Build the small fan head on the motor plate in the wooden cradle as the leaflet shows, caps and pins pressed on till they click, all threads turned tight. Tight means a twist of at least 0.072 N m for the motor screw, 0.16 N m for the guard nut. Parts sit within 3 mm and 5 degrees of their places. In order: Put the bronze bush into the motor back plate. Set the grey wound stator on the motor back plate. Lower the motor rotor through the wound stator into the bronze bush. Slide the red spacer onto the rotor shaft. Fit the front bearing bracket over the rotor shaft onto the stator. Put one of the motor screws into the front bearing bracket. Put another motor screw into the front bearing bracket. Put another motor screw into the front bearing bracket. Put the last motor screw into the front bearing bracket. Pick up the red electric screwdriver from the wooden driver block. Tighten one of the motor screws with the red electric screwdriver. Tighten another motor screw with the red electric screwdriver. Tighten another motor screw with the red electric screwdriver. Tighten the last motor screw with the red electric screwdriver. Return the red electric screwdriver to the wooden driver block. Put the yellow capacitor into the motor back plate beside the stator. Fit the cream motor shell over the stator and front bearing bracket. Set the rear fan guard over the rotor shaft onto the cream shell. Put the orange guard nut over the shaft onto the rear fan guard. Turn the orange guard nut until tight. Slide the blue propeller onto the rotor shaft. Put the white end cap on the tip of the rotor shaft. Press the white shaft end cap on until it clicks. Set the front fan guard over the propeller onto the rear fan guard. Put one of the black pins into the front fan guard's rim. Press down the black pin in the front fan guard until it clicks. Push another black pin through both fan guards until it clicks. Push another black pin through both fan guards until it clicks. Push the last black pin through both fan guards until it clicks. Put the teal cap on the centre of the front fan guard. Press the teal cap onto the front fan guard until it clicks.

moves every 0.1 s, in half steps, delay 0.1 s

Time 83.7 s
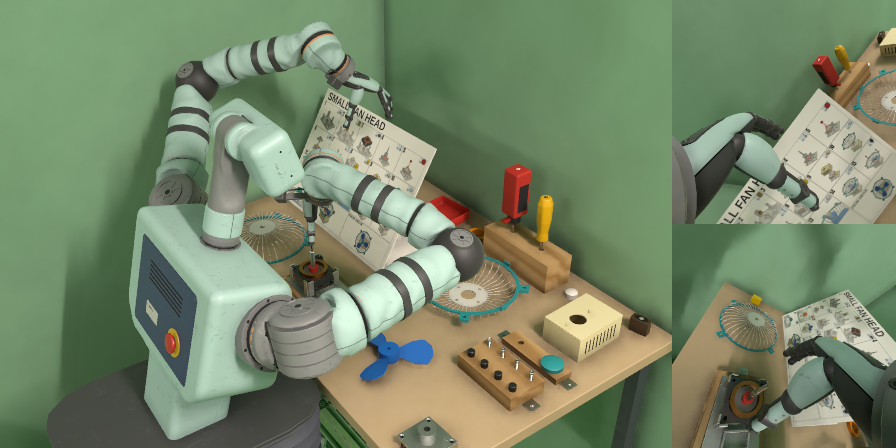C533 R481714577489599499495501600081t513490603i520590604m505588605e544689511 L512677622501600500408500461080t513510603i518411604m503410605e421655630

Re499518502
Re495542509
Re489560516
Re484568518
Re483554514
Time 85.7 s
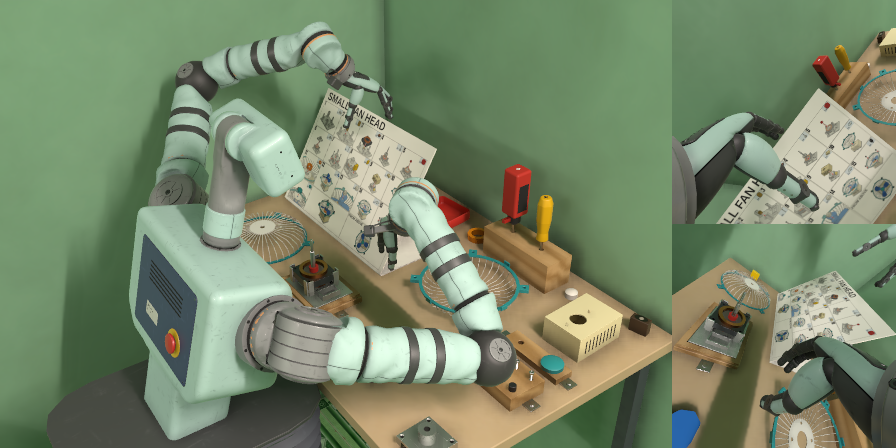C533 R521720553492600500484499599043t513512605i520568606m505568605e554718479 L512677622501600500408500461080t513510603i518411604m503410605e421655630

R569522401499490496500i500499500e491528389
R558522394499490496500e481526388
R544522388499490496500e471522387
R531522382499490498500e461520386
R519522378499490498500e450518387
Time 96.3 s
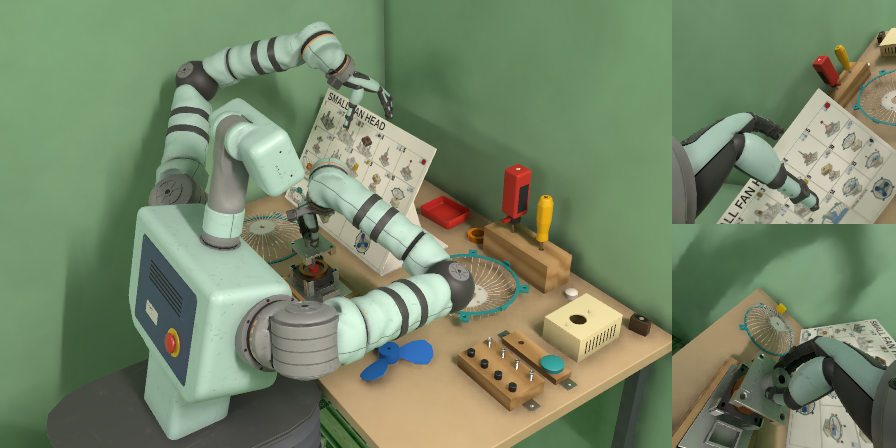C533 R480721576499600500464499593021t513522604i520556605m506557605e541708513 L512677622501600500408500461080t513510603i518411604m503410605e421655630

R499508496
R499504496
R501500498
R499500498
R499500498
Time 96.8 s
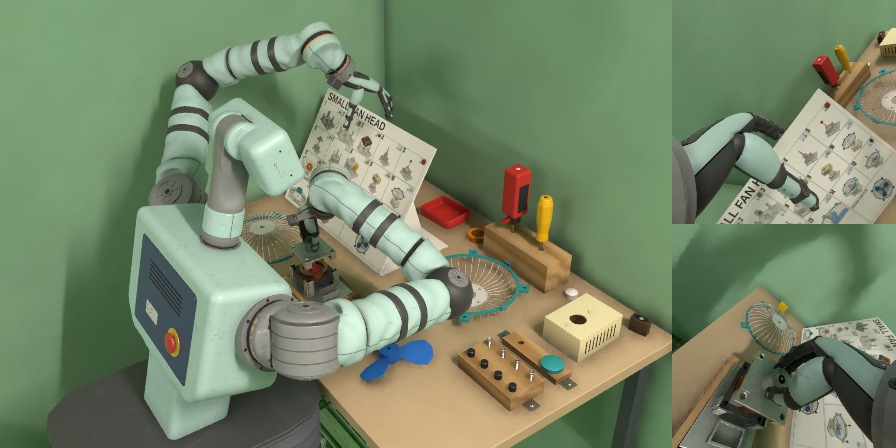C533 R480723576499600500464499593021t513522604i520556605m506557605e541710512 L512677622501600500408500461080t513510603i518411604m503410605e421655630

R499502498
hold
R499498496
hold
hold
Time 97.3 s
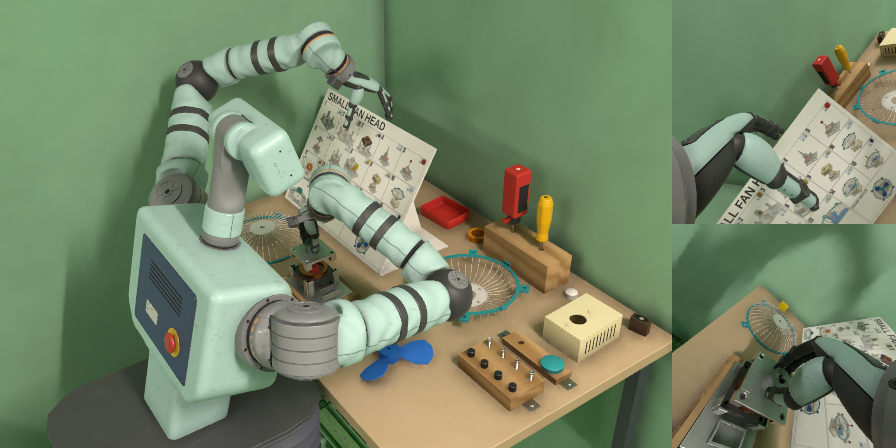C533 R480724576499600500464499593021t513522604i520556605m506557605e541711512 L512677622501600500408500461080t513510603i518411604m503410605e421655630

R499508498499498502500
R499518498
R499518496
R499516496
R499510498
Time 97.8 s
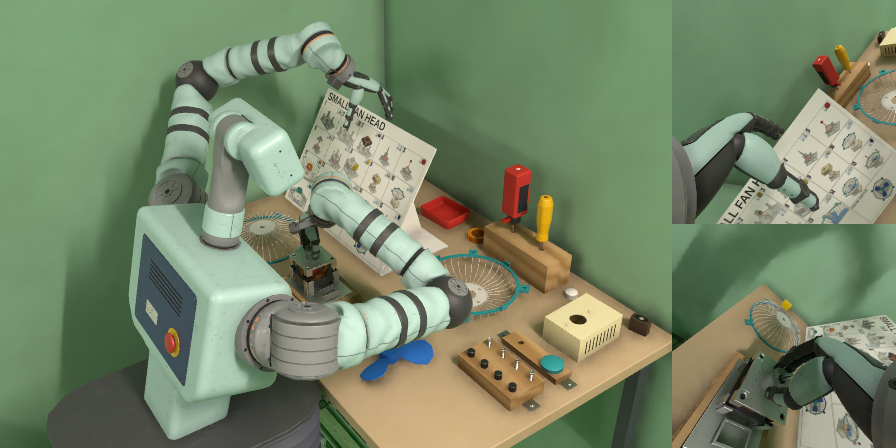C533 R480729576498600500464499593021t513522604i520556605m506557605e541715511 L512677622500600500408500461080t513510603i518411604m503410605e421655630

R499506498498500499500
hold
hold
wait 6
R501498498
R501500498
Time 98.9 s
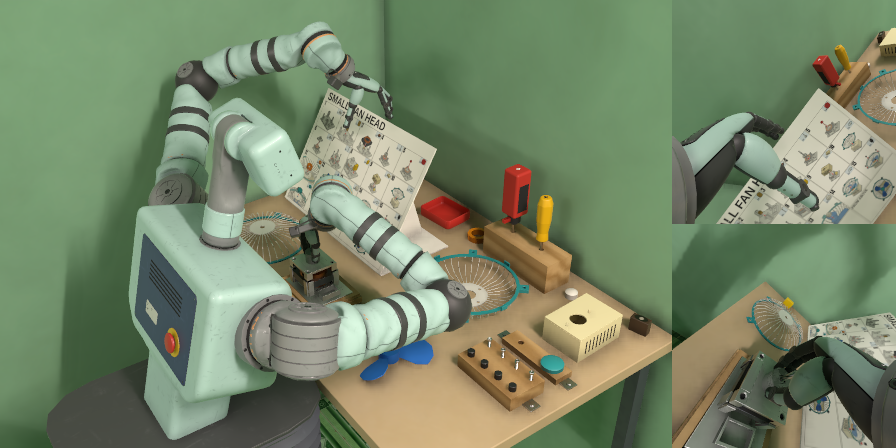C533 R480730576498600499464500593021t513522604i520556605m506557605e541716511 L512677622501600500408500461080t513510603i518411604m503410605e421655630

R501502498
R499502498
R499500498
R499500498
R499500498
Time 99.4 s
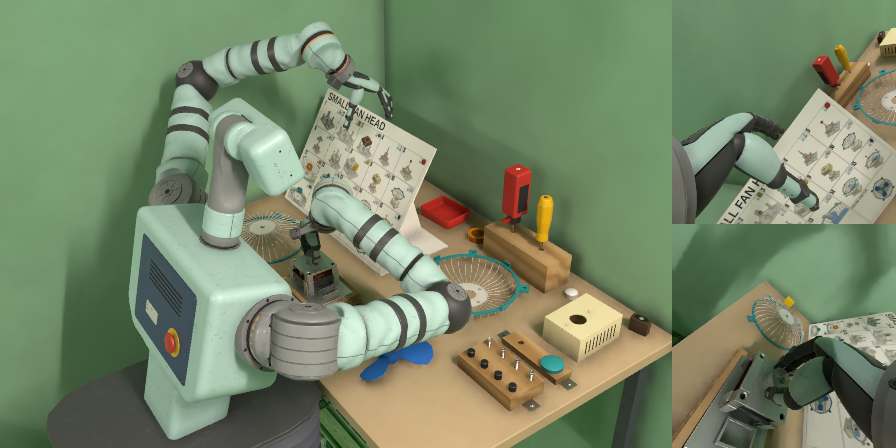C533 R480732576498600499464500593021t513522604i520556605m506557605e540717510 L512677622501600500408500461080t513510603i518411604m503410605e421655630

R499500498
R499500496
hold
R499498498502502501500
hold
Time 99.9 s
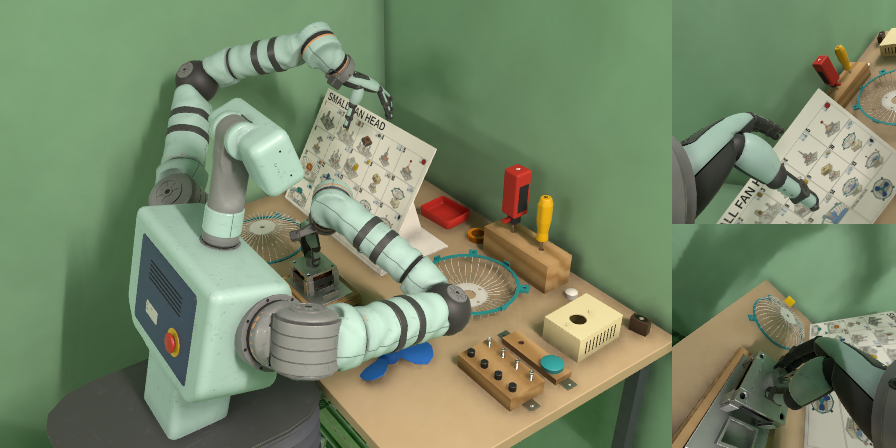C533 R480732576498600499464500593021t514522604i520556605m506557605e540717510 L512677622501600500408500461080t513510603i518411604m503410605e421655630

R501496498500500500500
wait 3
Rt500509498i499496499m499495499
Rt500499500i500499500m500499500
Ri500501500m500501500
Rt500499500i500502500m501502500
Rt500499500i500502500m500502500
Rt500498500i500503500m500503500
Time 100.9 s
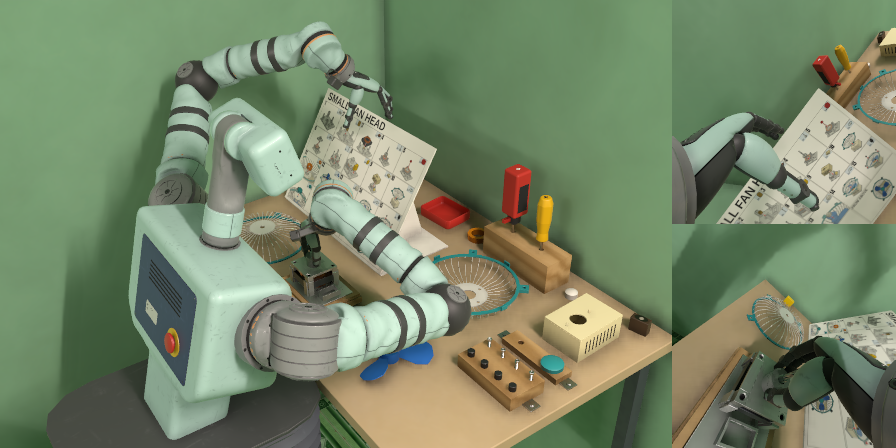C533 R480732576498600499464500593026t513520605i520558606m506559605e540717510 L512677622501600500408500461080t513510603i518411604m503410605e421655630

Rt500491500i500509500m500508500
R499498498t500492500
Rm500505500
hold
hold
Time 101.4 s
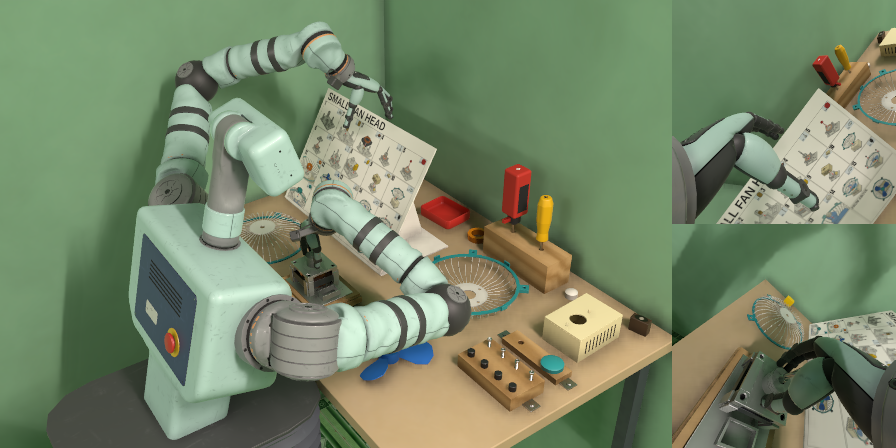C533 R480732576498600499464500593042t513512605i520567606m506567605e540717510 L512677622501600500408500461080t513510603i518411604m503410605e421655630

hold
Rt499500500
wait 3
R499472496
R499446496e505464512
R501430496e507452512
R506424493t500503500i500497500m500497500e510444507
R522440482t500509500i500491500m500491500e518460489
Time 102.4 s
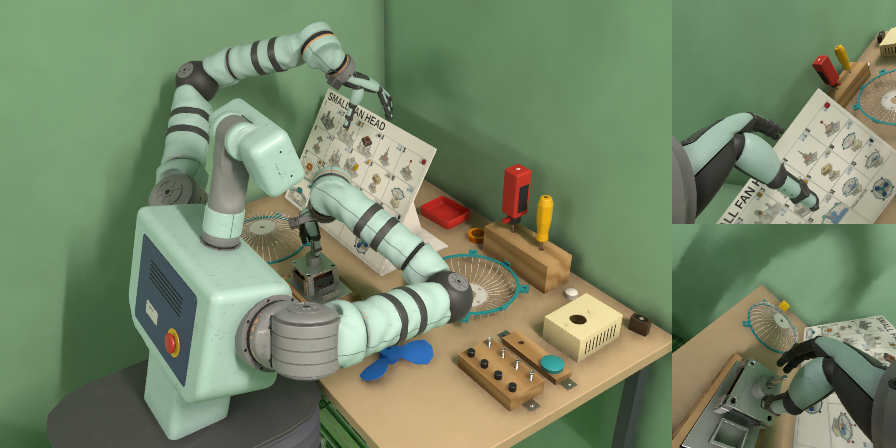C533 R481721576498600499464500593042t512512605i520567606m506567605e542706513 L512677622500600500408500461080t513510603i518411604m503410605e421655630

R541466468t500512500i500488500m500488500e527486464
R567490451t500503500i500497500m500497500e538512436
R587506438501498498500t501509498i499495498m499496498e542530412
R597520433t500501500i500496500m500497500e540542399
R599526431t500503500i500496500m500496500e532544393
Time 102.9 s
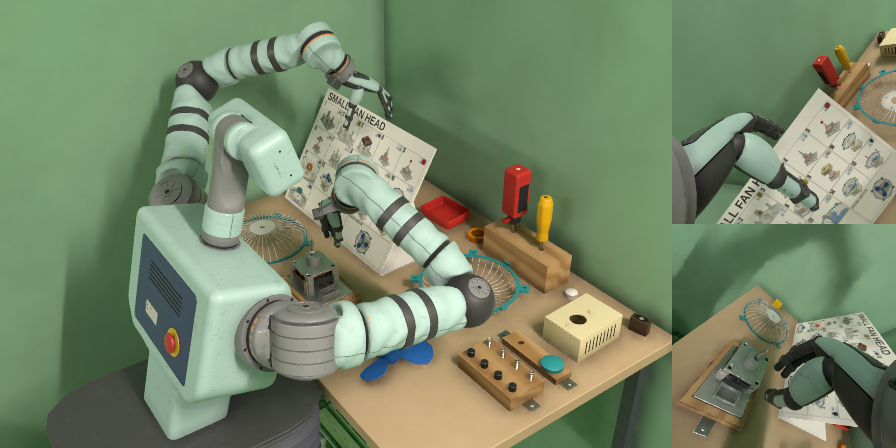C533 R497716564498600500463499593022t513523604i520557605m505557605e552710493 L512677622501600500408501461080t513510603i518411604m503410605e421655630

R600526429i500501500m500499500e520544389
R600526429t501514496i499494498m500494497e509540390
R600528429499498498500t500501500i500499500m500499500e502536394
R600528429t500505499i500497500m500498500e494530400
R602528430t501509497i499495499m499495499e488526407
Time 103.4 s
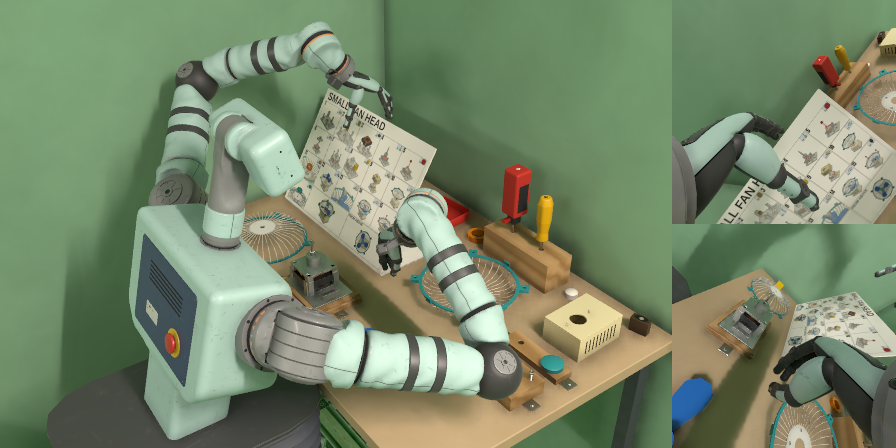C533 R525724546499600501463499593010t513529603i520552605m506552604e554720463 L512677621501600500408500461080t513510603i518411604m503410605e421655630

R600526429t500497501i500501501m500501501e483522418
R600528429499498498500i500503501e482518428
R599528431e482512441
R594526436e484508454
R582522443m500501500e487506467
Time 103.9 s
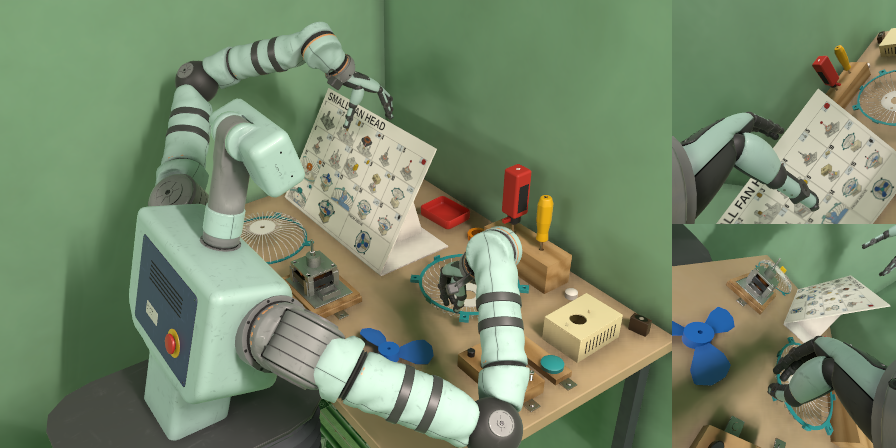C533 R550731529499600501461499592013t513527604i520553605m505553605e550724446 L512677621501600500408500461080t513510603i518411604m503410605e421655630

R556522460
R530520477499500498500
R511512491
hold
hold
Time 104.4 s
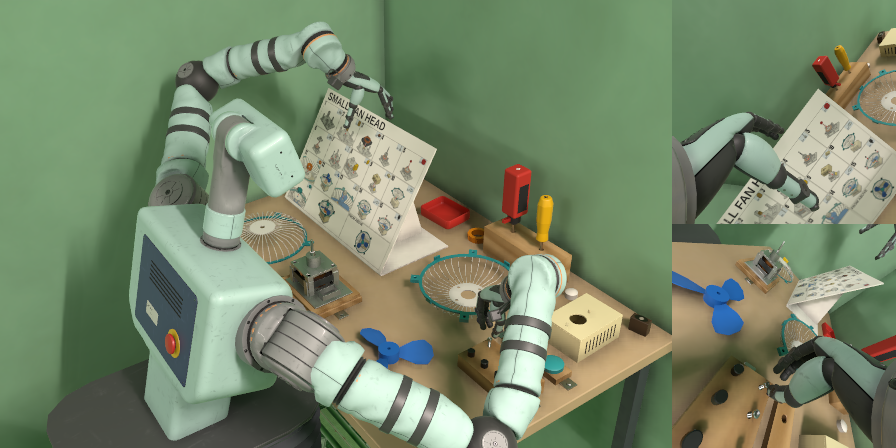C533 R564737519500600501461499592015t513526604i520554606m505554605e547726441 L512677621500600500408500461080t513510603i518411604m503410605e421655630

hold
hold
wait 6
R496508499
R496520499
R496520499
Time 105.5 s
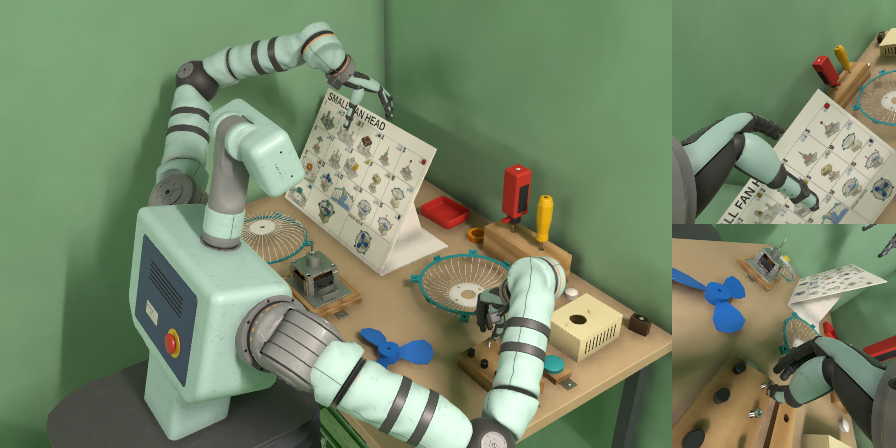C533 R563739520500600500461500592015t513526604i520554606m505554605e547728440 L512677621500600500408500461080t513510603i518411604m503410605e421655630

R499516498
hold
R498500499
Rt500502500i500496500m500497500
Rt500505500i500494500m500495500
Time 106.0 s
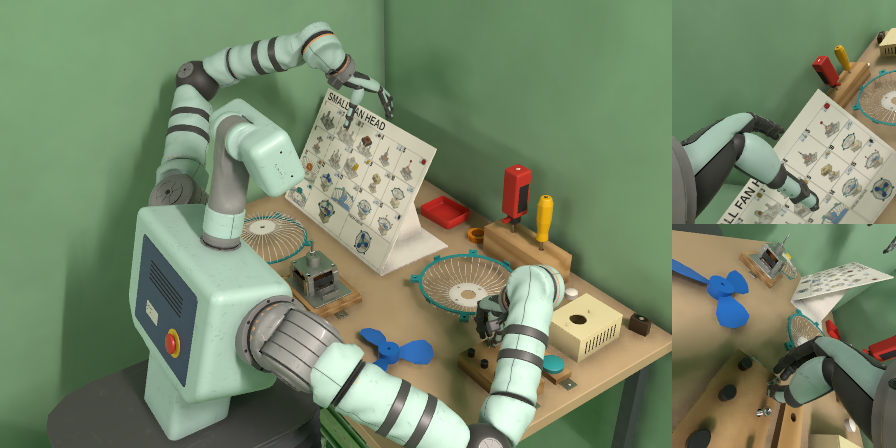C533 R563742519500600500461500592015t513526604i520553606m505553605e546729440 L512677621500600500408500461080t513510603i518411604m503410605e421655630

Ri500494500m500495500
Rt500504500i500494500m500495500
Rt500504500i500494500m500495500
Rt500504500i500494499m500495500
Rt500501500i500497499m500499500
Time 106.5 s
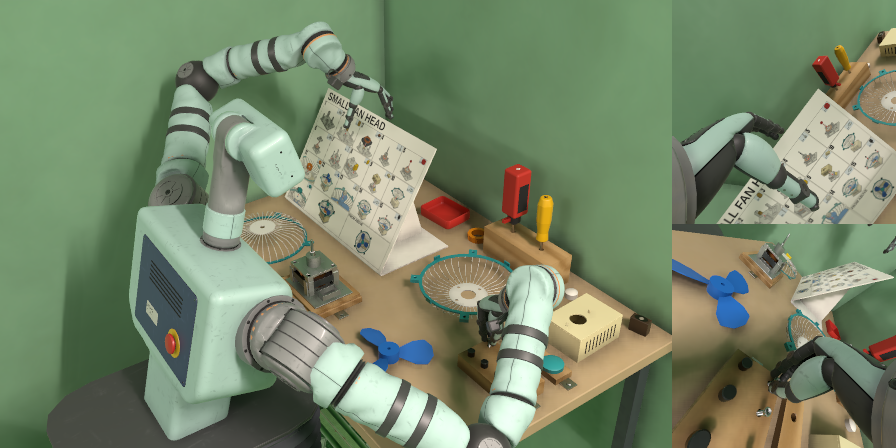C533 R563742519500600500461500592002t513530605i520545606m506546606e546729440 L512677621500600500408500461080t513510603i518411604m503410605e421655630

Rt500504498m500498498
hold
Rt500507498i499497499m500497498
Rt500506499m500497499
hold
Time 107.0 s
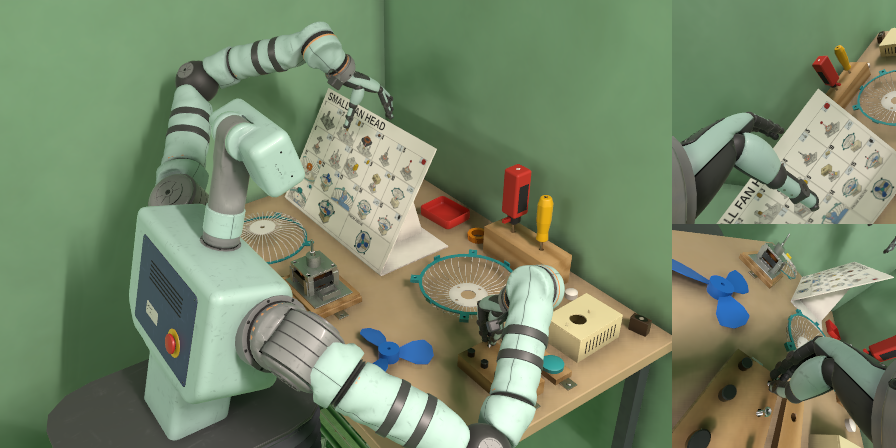C533 R563742519500600500461500592001t513531604i520544606m506546605e546729440 L512677621500600500408500461080t513510603i518411604m503410605e421655630

hold
hold
R498482499
R498468499
R498460499
R496460499
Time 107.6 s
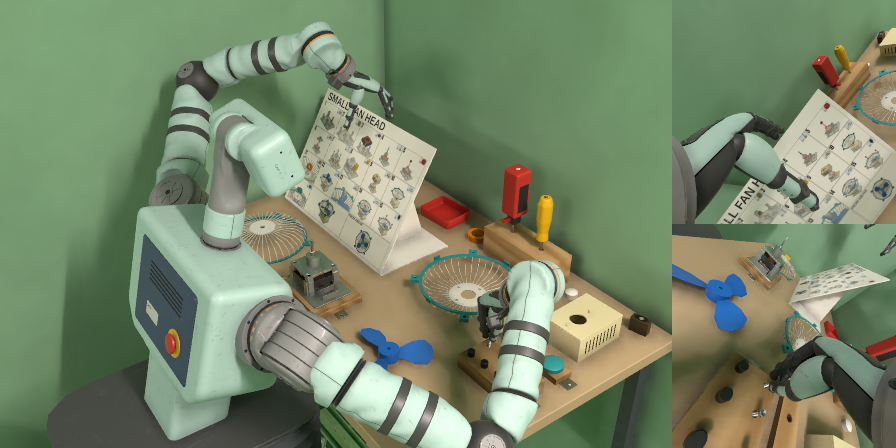C533 R563738519500600500461500592001t513531605i520543605m506546605e548725440 L512677621500600500408500461080t513510603i518411604m503410605e421655630

R496460499e512480510
R493462502
R479474515
R458484529
R436486546
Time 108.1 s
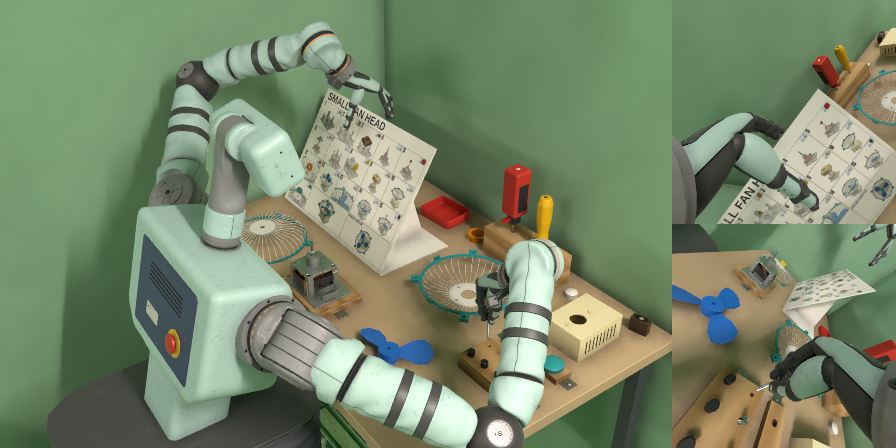C533 R560729522500600500461500592001t513531605i520543605m506546605e550721443 L512677621500600500408500461080t513510603i518411604m503410605e421655630

R418486559e513504550
R410486565e513506562
R407484567e513502570
R405484568e513498577
R405484568t501505499i500498500m499496499e509496584
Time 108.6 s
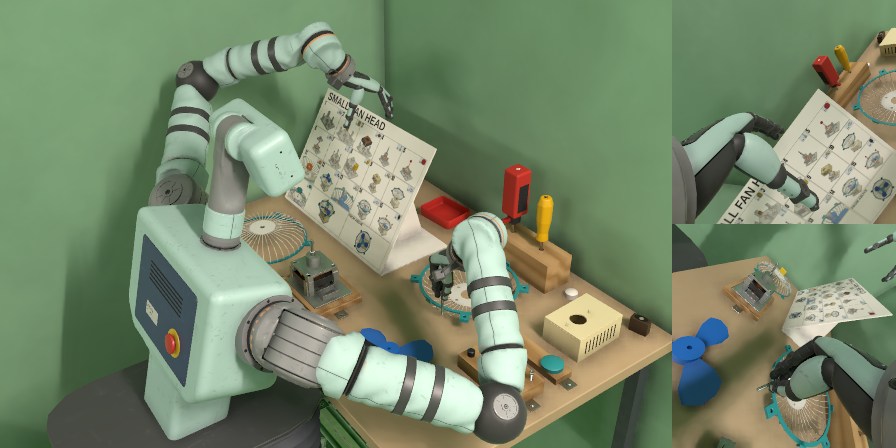C533 R538726539501600500462501592001t513532605i520543605m506546605e554720459 L512677621500600500408500461080t513510603i518411604m503410605e421655630

R405484568e504494591
R405484568504500501500e497490595
R405484568e492488598
R405484568e485486602
R407484567e476484601
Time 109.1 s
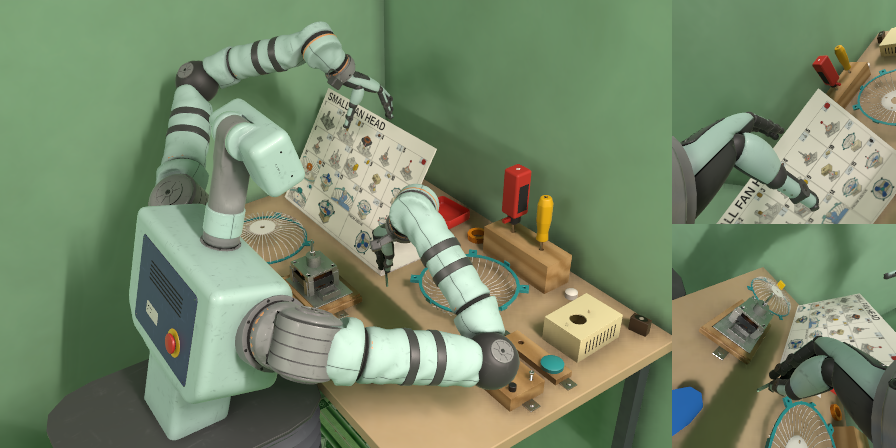C533 R515723556501600500462500592000t513532605i521543606m505546606e554717480 L512677621500600500408500461080t513510603i518411604m503410605e421655630

R410484565e467482597
R419488555e465486584
R435492543e469494564
R461504526
R480512513
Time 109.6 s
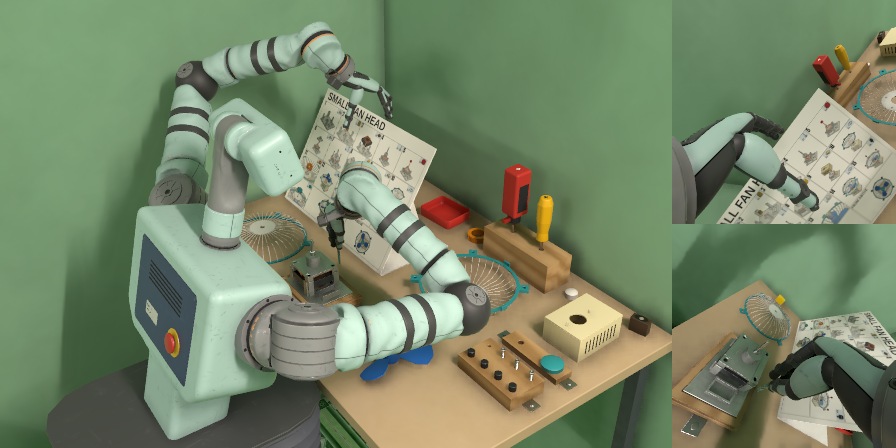C533 R491721573501600500461500592000t513532605i521543606m505546606e546711506 L512677622501600500408500461080t513510603i518411604m503410605e421655630

R491510502
R497500497502500499500
R499496498
hold
hold
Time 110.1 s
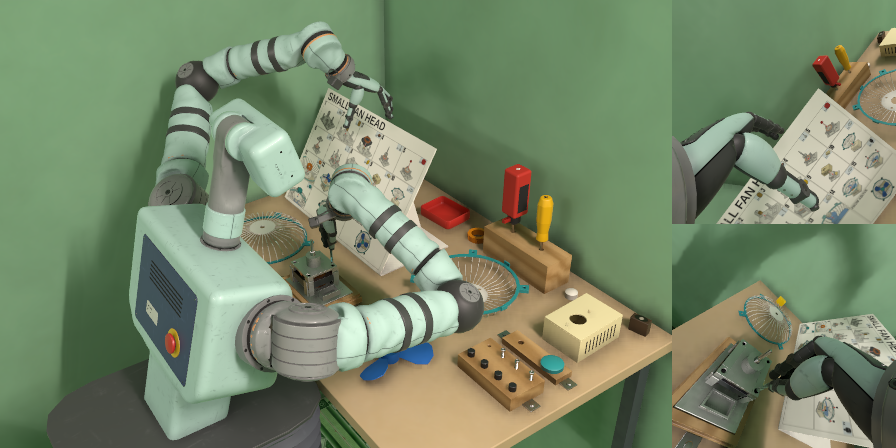C533 R490723574501600501462499592000t513532605i521543606m505546606e545712506 L512677622501600500408500461080t513510603i518411604m503410605e421655630

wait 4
R501498496
hold
hold
hold
R501498496503500503500
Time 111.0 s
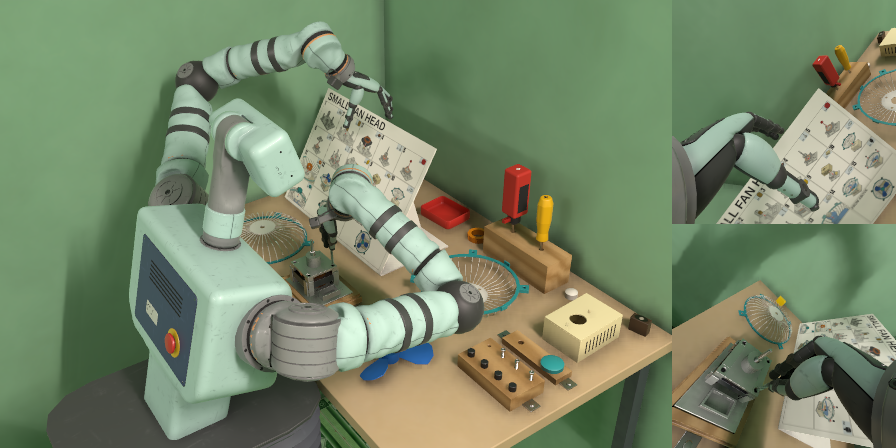C533 R490723574501600502462499592000t513532605i521543606m505546606e545713506 L512677622501600500408500461080t513510603i518411604m503410605e421655630

R504500495507500506500
R504502493506500508500
R504502495505500506500
hold
hold
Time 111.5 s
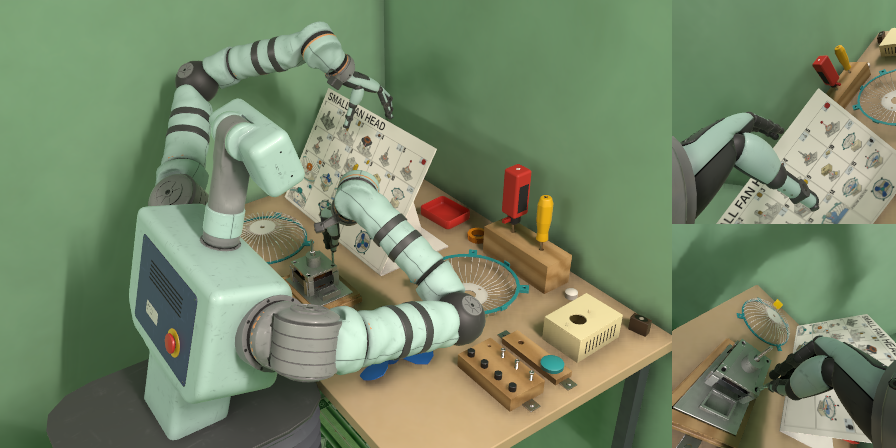C533 R491724574496600506462493592000t513532605i521543606m505546606e545717503 L512677622500600500408500461080t513510603i518411604m503410605e421655630

hold
hold
hold
Rt499505498i499497499
hold
hold
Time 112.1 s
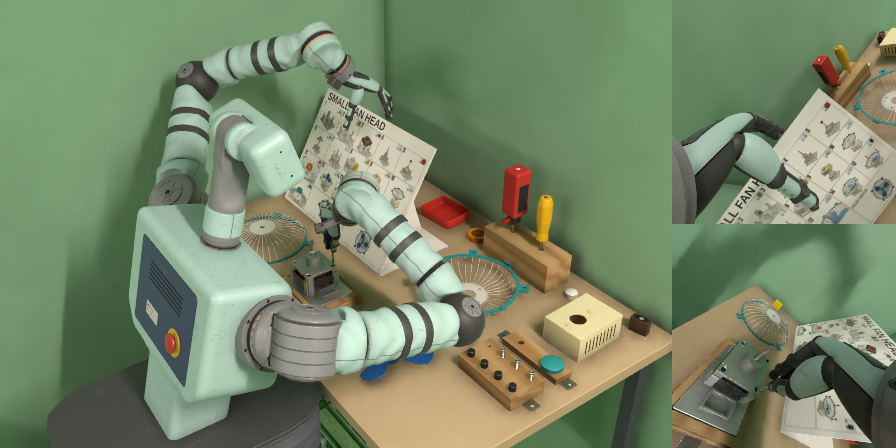C533 R491724574496600506462493592000t513532605i521543606m505546606e545717503 L512677622501600500408500461080t513510603i518411604m503410605e421655630

R497496497
hold
R497496497
hold
R499496498
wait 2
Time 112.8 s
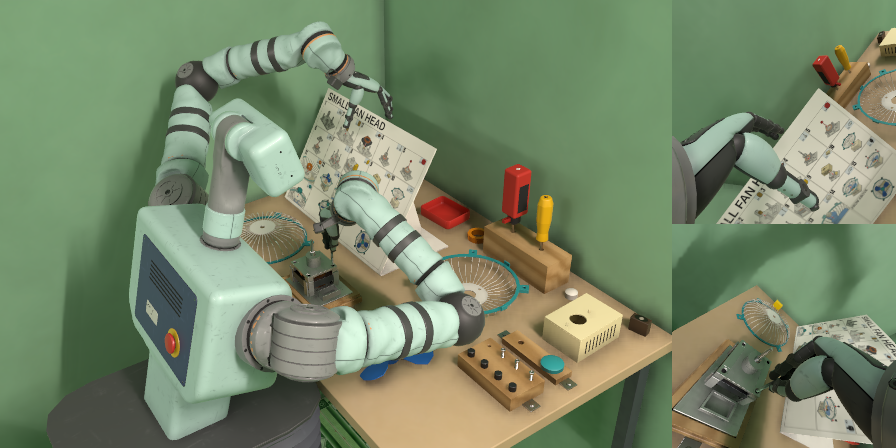C533 R490724574496600506462493592000t513532605i521542606m505546606e545717503 L512677622501600500408500461080t513510603i518411604m503410605e421655630

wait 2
R501496498502500499500
R501496498505500497500
R499498498504500499500
R499498498
hold
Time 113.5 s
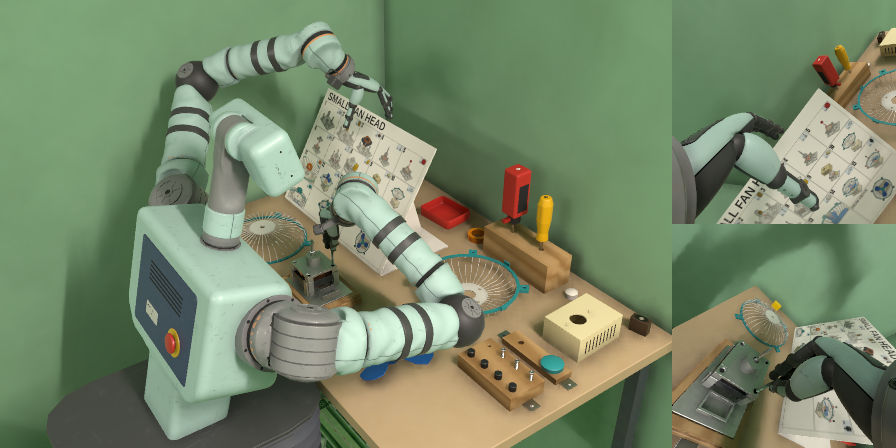C533 R491724574497600508462491592000t513532605i521542606m505546606e545718503 L512677622501600500408500461080t513510603i518411604m503410605e421655630

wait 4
R499500498
R499504498
R499506498
R499506498t501505498
hold
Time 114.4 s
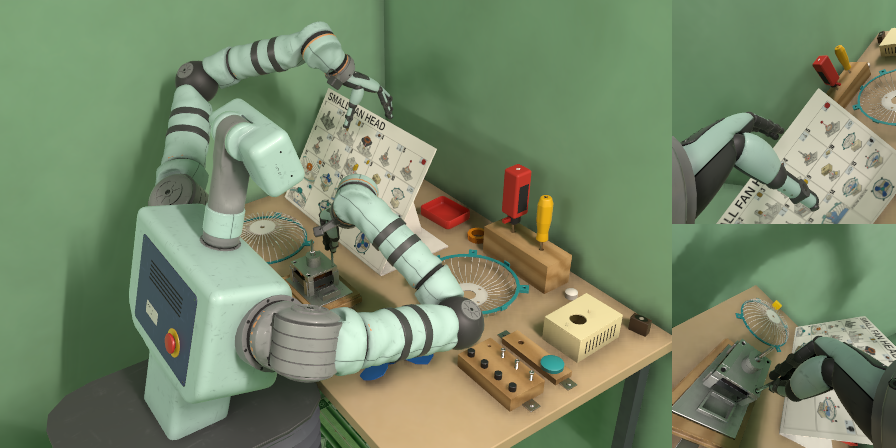C533 R490725574497600508462491592000t513532605i521542606m505546606e545719503 L512677622501600500408500461080t513510603i518411604m503410605e421655630

hold
hold
hold
hold
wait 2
R499510496
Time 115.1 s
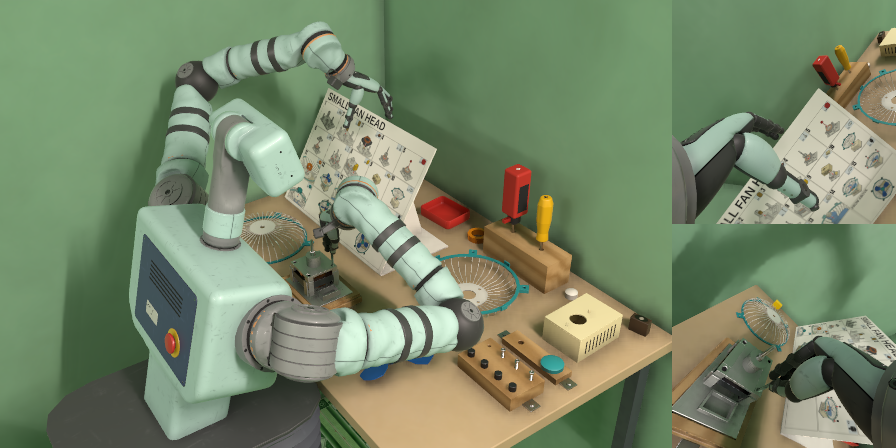C533 R490725574497600508462491592000t513532604i521543606m505546606e545720503 L512677622501600500408500461080t513510603i518411604m503410605e421655630

R499524496
R501530498e490534491
R501528498498500499500e488532492
R499520498e492522493
R499510498
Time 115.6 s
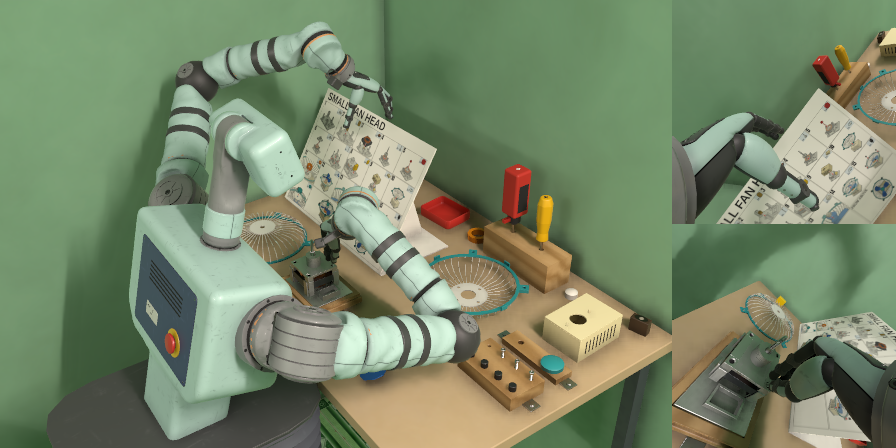C533 R491733574497600507462492592000t513532604i521543606m505546606e543726501 L512677622501600500408500461080t513510603i518411604m503410605e421655630

hold
hold
hold
Rt500502499i499499499m500498499
Rt499500500i500499500m500499500
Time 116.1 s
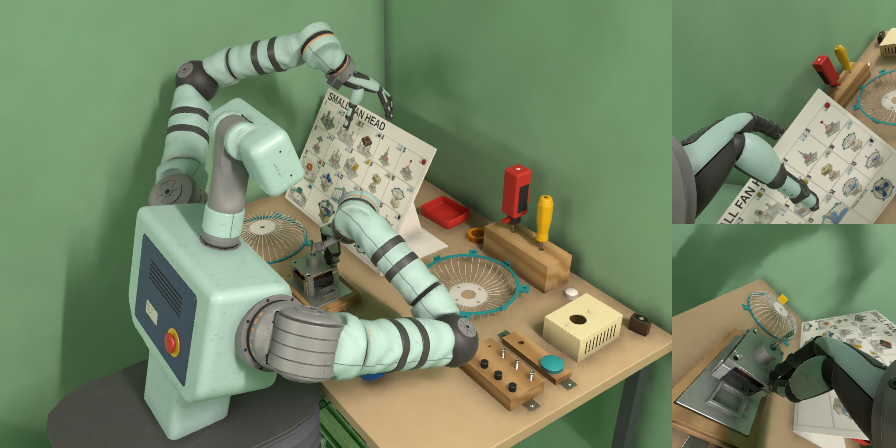C533 R491734574497600507462492592000t513532604i521543606m505546606e542727500 L512677622501600500408500461080t513510603i518411604m503410605e421655630

Rt500499500i500501500m500501500
Rt500499500i500502501m500502500
Rt500498500i500503500m500503500
Rt500497500i500504501m500503500
Rt500494500i499509500m500506500
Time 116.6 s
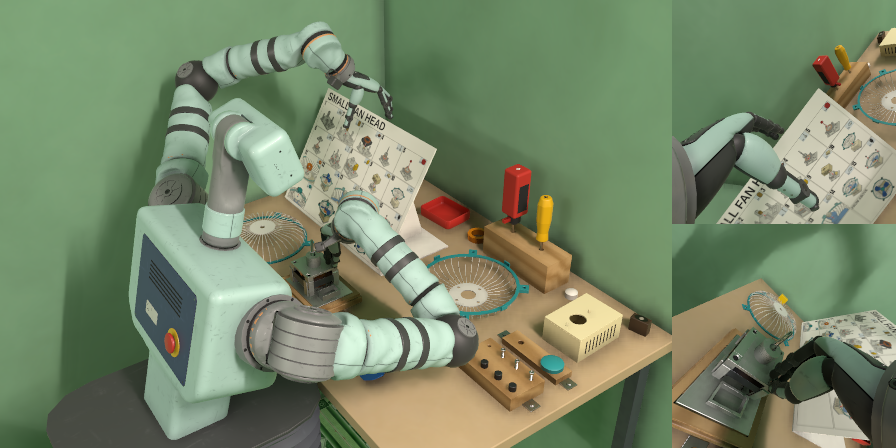C533 R491734574497600507462492592005t513529604i520545606m505548606e542727500 L512677622501600500408500461080t513510603i518411604m503410605e421655630

Rt500496500i500506499m500504499
Rt500498500i500507499
Rt500501500i500503499
Rt500501500
hold
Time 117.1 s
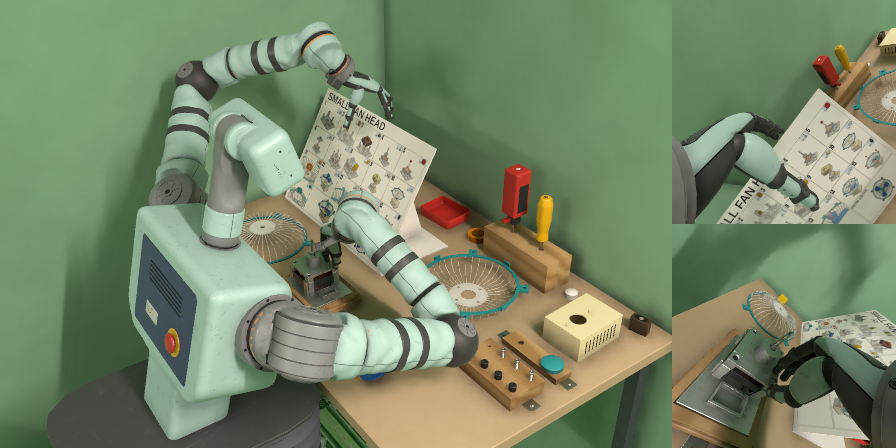C533 R491734574497600507462492592014t513526604i520553605m505553605e542727500 L512677622501600500408500461080t513510603i518411604m503410605e421655630

hold
hold
R502476494
R507454490t500499500i500501500m500501500
R520456481
R536468469
